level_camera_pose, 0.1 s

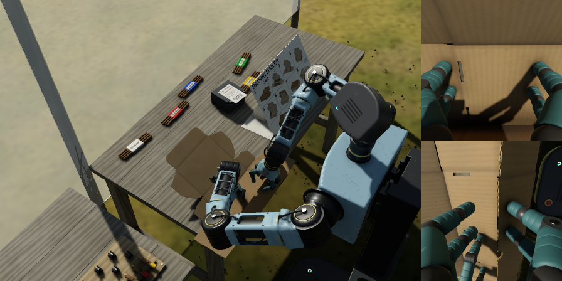R 124 1435 1056, -21 97 15, 78 25 -57, 39, tips 19 -28 131, 19 27 131, -19 27 131, -19 -28 131. L -2 1480 979, 0 100 0, 59 0 81, 101, tips 19 59 131, 19 -58 131, -19 -58 131, -19 58 131. Base. Camera 1495, -4 75 67, 100 6 0
R531859514479597515578525443039t500500500i500500500m500500500r500500500 L499870495500600500559500581101t500500500i500500500m500500500r500500500 B500500500

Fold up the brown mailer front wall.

R529861515479597515578526444035t500499500i500497500m500496499 L499873494500600500559500581099t500499500i500501500m500502501r500501500
